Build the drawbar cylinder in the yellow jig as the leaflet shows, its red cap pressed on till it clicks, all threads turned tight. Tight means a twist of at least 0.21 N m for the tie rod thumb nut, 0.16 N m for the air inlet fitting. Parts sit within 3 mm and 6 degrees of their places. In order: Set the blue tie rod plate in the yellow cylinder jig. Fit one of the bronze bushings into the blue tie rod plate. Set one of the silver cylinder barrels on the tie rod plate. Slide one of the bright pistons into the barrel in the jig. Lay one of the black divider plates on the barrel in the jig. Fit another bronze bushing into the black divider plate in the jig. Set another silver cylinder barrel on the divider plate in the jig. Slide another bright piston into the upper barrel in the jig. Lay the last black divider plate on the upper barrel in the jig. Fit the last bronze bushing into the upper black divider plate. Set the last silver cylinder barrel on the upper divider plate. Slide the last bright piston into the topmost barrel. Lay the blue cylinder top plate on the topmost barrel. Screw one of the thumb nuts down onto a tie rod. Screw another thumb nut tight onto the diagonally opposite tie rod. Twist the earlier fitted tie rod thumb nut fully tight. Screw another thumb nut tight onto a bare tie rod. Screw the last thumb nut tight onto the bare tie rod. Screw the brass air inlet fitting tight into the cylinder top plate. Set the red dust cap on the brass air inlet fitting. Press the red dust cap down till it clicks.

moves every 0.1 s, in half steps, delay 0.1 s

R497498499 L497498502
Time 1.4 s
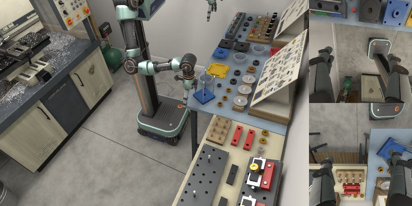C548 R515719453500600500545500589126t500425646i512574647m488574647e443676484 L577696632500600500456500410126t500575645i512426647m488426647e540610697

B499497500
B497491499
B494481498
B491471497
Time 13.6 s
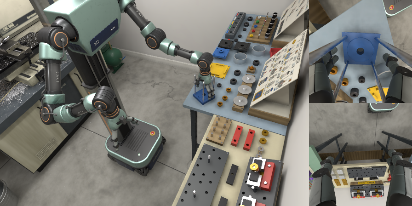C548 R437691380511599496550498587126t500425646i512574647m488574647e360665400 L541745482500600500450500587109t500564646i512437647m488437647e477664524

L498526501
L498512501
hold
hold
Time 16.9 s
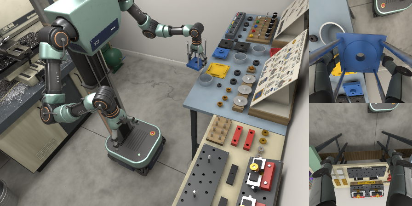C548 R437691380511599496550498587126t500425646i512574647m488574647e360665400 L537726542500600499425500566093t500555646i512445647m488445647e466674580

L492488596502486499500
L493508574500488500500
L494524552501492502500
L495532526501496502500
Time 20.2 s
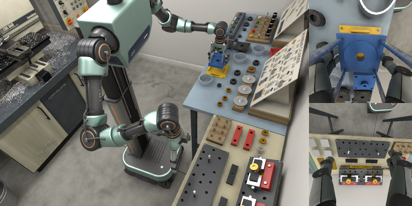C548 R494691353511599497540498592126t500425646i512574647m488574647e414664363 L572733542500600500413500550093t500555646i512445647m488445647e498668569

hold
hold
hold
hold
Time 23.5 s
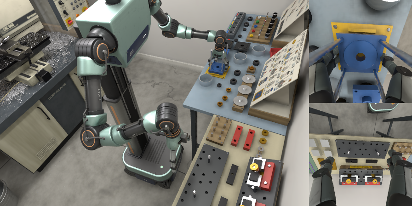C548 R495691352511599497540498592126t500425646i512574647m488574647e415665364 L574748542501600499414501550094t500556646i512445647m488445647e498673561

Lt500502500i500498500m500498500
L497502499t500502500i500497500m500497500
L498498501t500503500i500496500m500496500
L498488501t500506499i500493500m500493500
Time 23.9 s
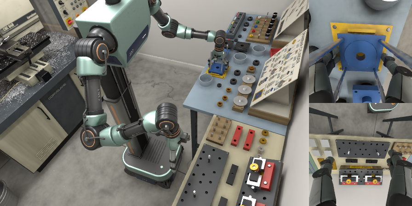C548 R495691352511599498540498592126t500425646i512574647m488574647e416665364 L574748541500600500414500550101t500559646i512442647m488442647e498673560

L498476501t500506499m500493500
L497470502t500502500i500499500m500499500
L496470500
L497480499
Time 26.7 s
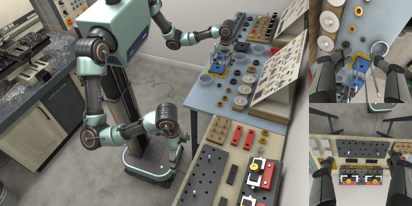C548 R495691352511599497540498592126t500425646i512574647m488574647e415665364 L572715495500600500400500508042t500530645i512471647m488471647e502679526

L493548406500474500500
L492550409499474498500
L494558424499478498500
L493566441500482500500
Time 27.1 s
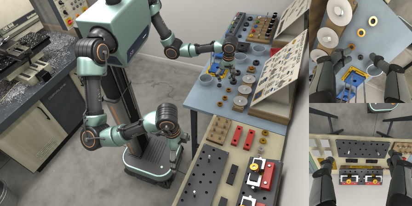C548 R495691352511599497540498592126t500425646i512574647m488574647e415664364 L571725478499600500400499491042t500530645i512471647m488471647e499678509

L496558470
L498544489499496498500
L500522500
L498506504
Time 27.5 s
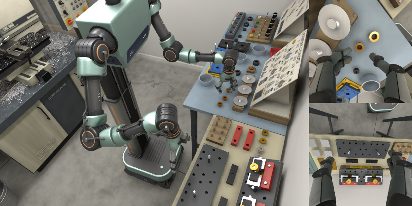C548 R495691352511599498540498592126t500425646i512574647m488574647e415664364 L571736472499600500401499485042t500530645i512471647m488471647e499678506

hold
hold
hold
hold
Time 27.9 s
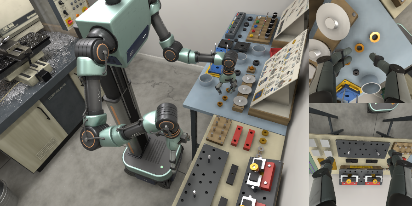C548 R495691352511599498540498592126t500425646i512574647m488574647e415664364 L570736472500600500401500485042t500530645i512471647m488471647e499678506

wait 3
L499500503
hold
hold
L499498503
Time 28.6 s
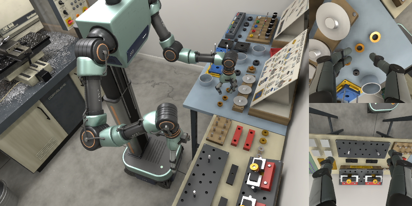C548 R495691352511599498540498592126t500425646i512574647m488574647e415664364 L571737472500600500401500485042t500530645i512471647m488471647e499678506

hold
L499500503
L499514503
L499528503
L499542503
L499550503
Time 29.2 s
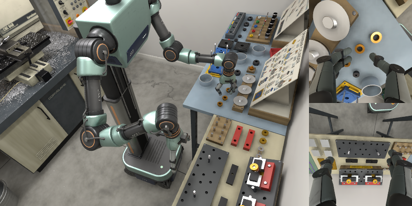C548 R495691352511599498540498592126t500425646i512574647m488574647e415664364 L571741472500600500401500485042t500530645i512471647m488471647e499678506

L499542503
L499528503
hold
hold
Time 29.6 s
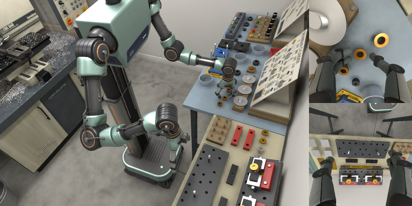C548 R495691352511599498540498592126t500425646i512574647m488574647e415664364 L571749472499600500401499485042t500530645i512471647m488471647e500677506

hold
hold
Lt500492500i500509500m500508500
Lt500488500i500512500m500512500
Lt500488500i500512500m500512500
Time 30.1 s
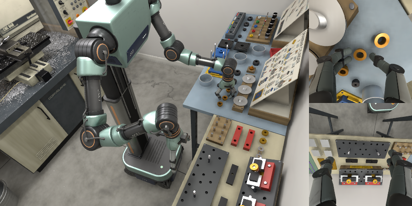C548 R495691352511599498540498592126t500425646i512574647m488574647e415664364 L571749472500600500401500485029t500524646i512478647m488477647e500677507

Lt500491500i500508500m500509500
Lt500497498i500502498m500501499
Lt500493496i500505497m500504497
Lt500490495i500508496m500506496
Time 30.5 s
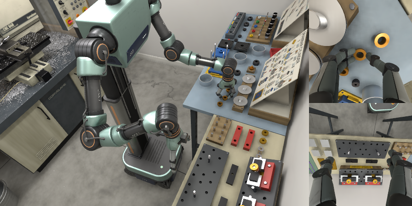C548 R495691352511599498540498592126t500425646i512574647m488574647e415664364 L571749472500600500401500485025t500522646i512480647m488480647e500677507

L498500501
L499490503t500489497i500509498m500508498
L499472503
L499446510500502500500
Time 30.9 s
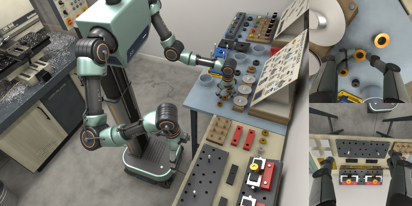C548 R495691352511599498540498592126t500425646i512574647m488574647e415664364 L571748472500600500401500485023t500521645i512480647m488480646e500677507

L498420520500504500500i500509497
L501408537500510500500
L502408555500516500500
L502414569500518500500
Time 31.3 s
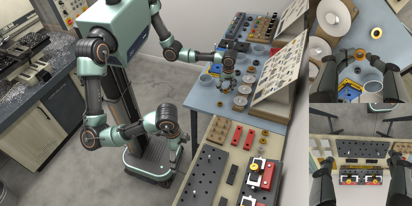C548 R495691352511599498540498592126t500425646i512574647m488574647e415664364 L571731477500600500401500490023t500521645i512480647m488480646e499679512

L503420575500520500500
L503424580499522498500t500495498i500505499m500505499
L503424582495522491500t500503503i500498502m500498502
L501438567494516490500t500502504i500499503m500500503
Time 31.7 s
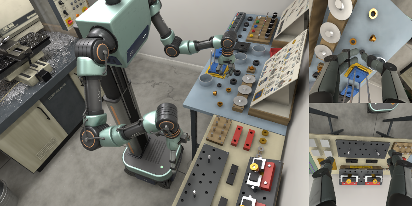C548 R495691352511599498540498592126t500425646i512574647m488574647e415664364 L572714493502600499400502505003t500510642i512489644m488488644e501680527

L500466535t500505503i500496502m500497502
L498492508500502500500t500497499i500503499m500503499
Lt500499500i500501500m500501500
Lt500495498i500503499m500504499
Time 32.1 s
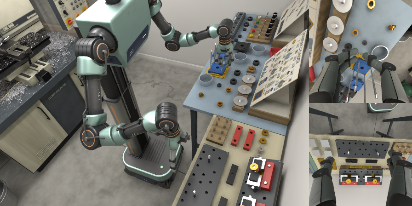C548 R495691352511599497540498592126t500425646i512574647m488574647e415665364 L572708499506600497401506511006t500512645i512488646m488488646e502679533

Lt500493497i500505498m500506498
L499498503t500502501i500500501m500500501
L498498504t500504502m500498501
hold
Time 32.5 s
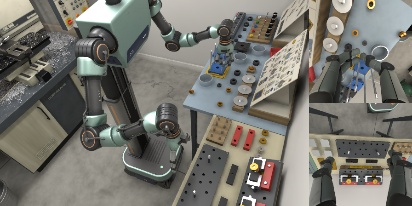C548 R495691352511599497540498592126t500425646i512574647m488574647e415664364 L572708499506600497401506511004t500511645i512489646m488490646e502679533

hold
hold
hold
hold
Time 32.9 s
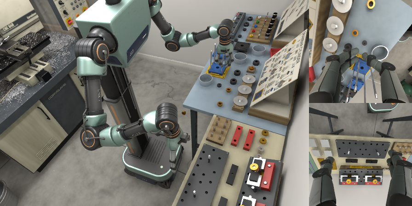C548 R495691352511599498540498592126t500425646i512574647m488574647e415664364 L572708499506600497401506511006t500512645i512489647m488488646e502679533

hold
hold
hold
hold
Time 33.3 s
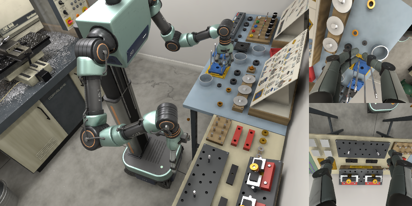C548 R495691352511599497540498592126t500425646i512574647m488574647e415664364 L572708499506600497401506511006t500512645i512489647m488488646e502679533

hold
hold
hold
hold
